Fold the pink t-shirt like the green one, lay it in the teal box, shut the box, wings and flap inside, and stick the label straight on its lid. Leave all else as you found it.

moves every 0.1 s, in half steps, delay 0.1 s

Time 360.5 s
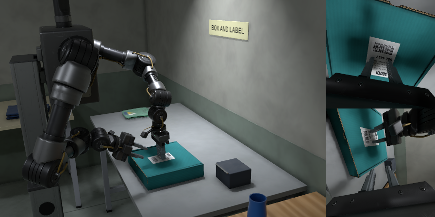C517 R475655582576550542543413524030e400626495 L492680620505600502461501592036e474575667

L500508500
hold
hold
hold
hold
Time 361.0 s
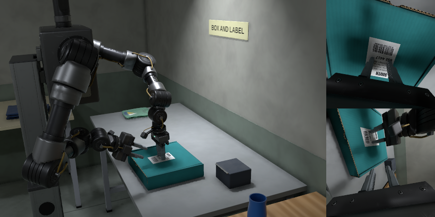C517 R475655582576550542543413524030e400626495 L492680620505600502461500592037e474576667

hold
L497498500
L494490498e506488500
L484484494
L471484488
L461496484
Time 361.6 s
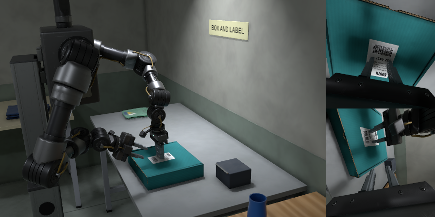C517 R475655582576550542543413524030e400626495 L490678620505600502461500592036e474574667

L462508483
L474514488
L487514494
L497514500
L500512500
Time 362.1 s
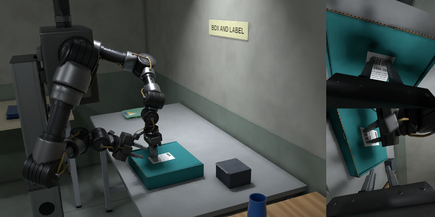C517 R475655582576550542543413524030e400626495 L483680617505600502461501592036e474577666

hold
hold
hold
hold
hold
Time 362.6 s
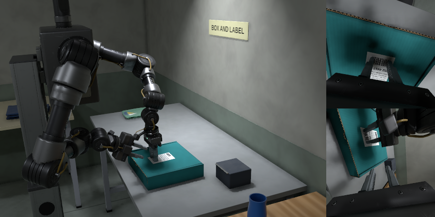C517 R475655582576550542543413524030e400626495 L483681617505600502461500592037e474577666

L500492500
L499476502
L500458500
L499452502500500497506
L493450502497500495500
L489452506494500492511
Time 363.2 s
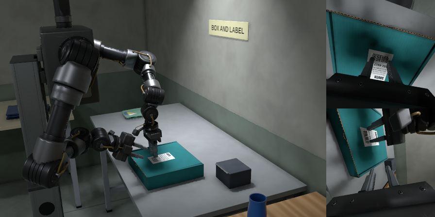C517 R475655582576550542543413524030e400626495 L483674617506600501461501592036e475573667

L485452514492500493500
L482452521491500492505
L475454526491500492500
L469458529492500491504e491470550
L467462532494500492500
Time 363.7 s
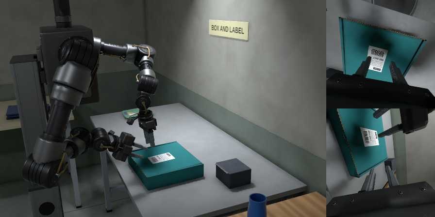C517 R475655582576550542543413524030e400626495 L479662620513599495461510592052e474566678

L465464533494500492503
L468470533494500495500
L471476530494500495500
L483486520
hold
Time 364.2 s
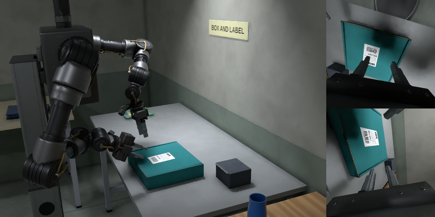C517 R475655582576550542543413524030e400626495 L471653628519598489462517591059e470561691

L500500500
hold
hold
hold
hold
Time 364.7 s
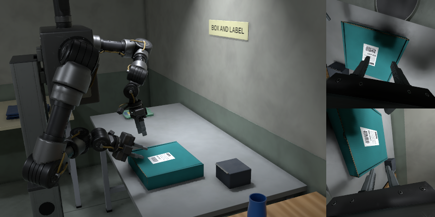C517 R475655581576550542543413524030e400626495 L470653629519597489462518591059e469560692

hold
hold
hold
hold
hold
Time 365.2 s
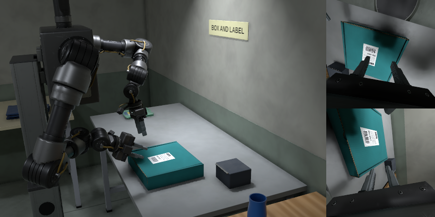C517 R475655582576550542543413524030e400626495 L470653629519597489462518591059e469560692

hold
hold
hold
hold
hold
